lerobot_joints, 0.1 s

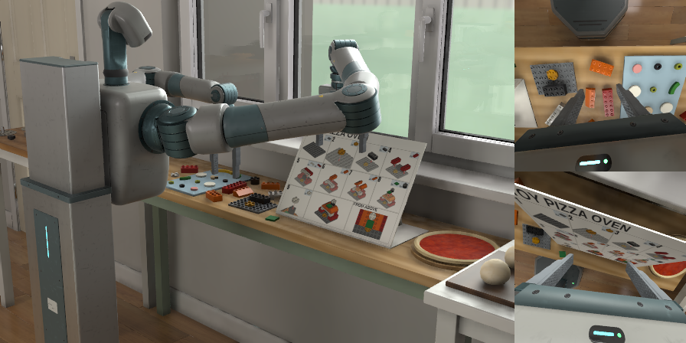R joints 107 60 -86 106 -76 105 -139, 543 -374 241, 0 0 -100, 13 -99 0, 128. L joints 93 27 -92 116 92 -88 -85, 514 69 82, 0 0 -100, -12 99 0, 78. Torso joints 558. Base. Camera -1017 -1534 692, 70 67 -26, 69 -72 0
{"right_j1.pos": 106.8, "right_j2.pos": 60.0, "right_j3.pos": -85.7, "right_j4.pos": 106.4, "right_j5.pos": -76.3, "right_j6.pos": 105.3, "right_j7.pos": -138.8, "right_grip.pos": 100, "left_j1.pos": 93.2, "left_j2.pos": 27.3, "left_j3.pos": -92.5, "left_j4.pos": 115.7, "left_j5.pos": 91.7, "left_j6.pos": -87.6, "left_j7.pos": -84.5, "left_grip.pos": 61, "t1.pos": 557.8, "forward.pos": 0.0, "left.pos": 0.0, "turn_left.pos": 0.0}

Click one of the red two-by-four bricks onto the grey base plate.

{"right_j1.pos": 107.0, "right_j2.pos": 60.0, "right_j3.pos": -85.6, "right_j4.pos": 106.3, "right_j5.pos": -76.2, "right_j6.pos": 105.5, "right_j7.pos": -138.8, "right_grip.pos": 100, "left_j1.pos": 93.9, "left_j2.pos": 37.8, "left_j3.pos": -93.2, "left_j4.pos": 121.3, "left_j5.pos": 91.8, "left_j6.pos": -87.5, "left_j7.pos": -86.0, "left_grip.pos": 61, "t1.pos": 556.0, "forward.pos": 0.0, "left.pos": 0.0, "turn_left.pos": 0.0}
